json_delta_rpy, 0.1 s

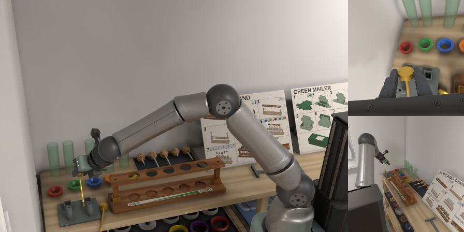R 661 -333 172, 38 -59 -71, -92 -29 -25, 29. Base. Camera 765 865 985, -30 -84 -45, -95 33 3

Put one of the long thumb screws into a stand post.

{"arm": {"position": {"x": -14.9, "y": 0.3, "z": 12.7}, "rotation": {"roll": -4.1, "pitch": 0.0, "yaw": -0.1}, "grip": 0.00}}
